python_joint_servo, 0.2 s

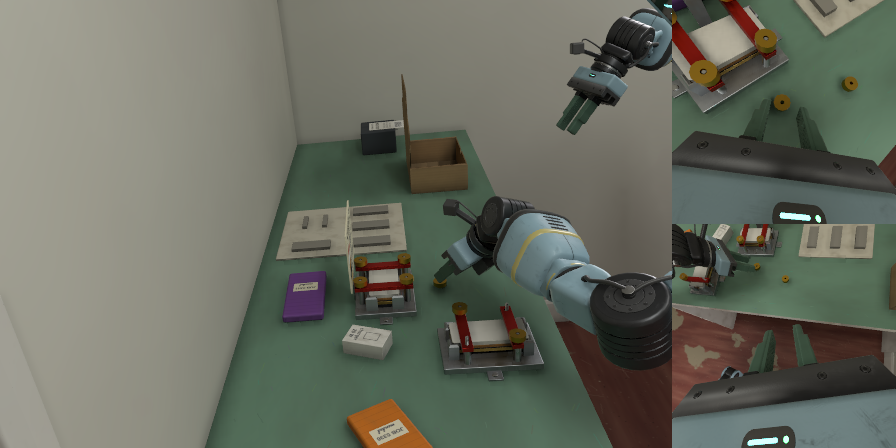R joints 151 77 -95 135 -85 66 28, 444 -250 1068, 54 36 -76, 57 -82 0, 26. L joints 102 24 -77 88 -129 58 33, 660 27 864, 55 -37 -75, -55 -83 0, 38. Torso joints 365. Base. Camera 490 1109 1506, 31 -85 -43, -95 -29 -11
right.servo_j([2.633, 1.346, -1.652, 2.358, -1.482, 1.161, 0.481])
right.gripper.move(0.026)
left.servo_j([1.774, 0.417, -1.340, 1.538, -2.243, 1.020, 0.581])
left.gripper.move(0.038)
torso.move(0.365)
base.move(0.000, 0.000, 0.000)

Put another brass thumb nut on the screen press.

right.servo_j([2.633, 1.346, -1.652, 2.357, -1.483, 1.160, 0.480])
left.servo_j([1.767, 0.401, -1.342, 1.515, -2.261, 1.017, 0.594])
